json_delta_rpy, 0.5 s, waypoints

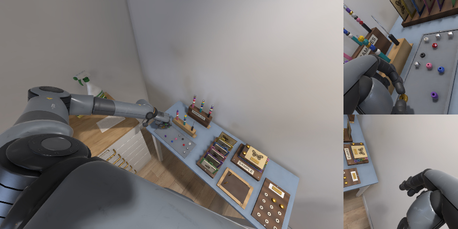R 253 -681 1362, -25 -12 -96, 93 24 -28, 96, tips 17 -13 122, 29 106 123, 6 107 125, -18 107 121. L 493 230 873, 1 1 -100, -49 87 0, 2, tips 17 -32 108, 25 -56 110, 6 -44 67, -13 -41 59. Base. Head 22 53. Camera 118 28 1560, 56 22 -80, 37 -93 0

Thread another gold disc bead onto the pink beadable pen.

{"right": {"position": {"x": 0.4, "y": -0.3, "z": -0.2}, "thumb": {"thumb_x": 0.0, "thumb_y": 0.1, "thumb_z": 0.0}, "index": {"index_x": 0.0, "index_y": -0.1, "index_z": 0.0}, "middle": {"middle_x": 0.0, "middle_y": -0.1, "middle_z": 0.0}, "ring": {"ring_x": 0.0, "ring_y": -0.1, "ring_z": 0.0}}, "left": {"position": {"x": 74.6, "y": -37.2, "z": 91.6}, "rotation": {"roll": -0.1, "pitch": 0.2, "yaw": 0.0}, "grip": 0.00, "thumb": {"thumb_x": 0.7, "thumb_y": -4.3, "thumb_z": -1.6}, "index": {"index_x": 0.0, "index_y": 4.1, "index_z": -2.1}, "middle": {"middle_x": 0.0, "middle_y": -1.0, "middle_z": -2.0}, "ring": {"ring_x": 0.1, "ring_y": -0.7, "ring_z": -0.8}}, "head": {"pan": -0.1, "tilt": 0.0}}
